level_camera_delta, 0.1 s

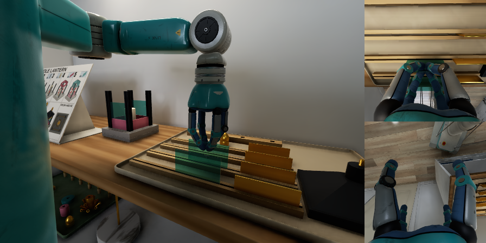R 369 -66 -113, 0 100 0, -15 0 99, 126, tips 0 -73 123, 72 0 123, 0 72 123, -72 0 123. L 54 122 332, 0 100 0, 96 0 27, 4, tips 0 9 123, 9 0 123, 0 -9 123, -9 0 123. Base. Head 51 12. Camera 984, 0 21 98, 100 0 0

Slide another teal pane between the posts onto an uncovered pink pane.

R500500500 L499476502501496499496t500487493i484500490m500518490r518500489 B500500500
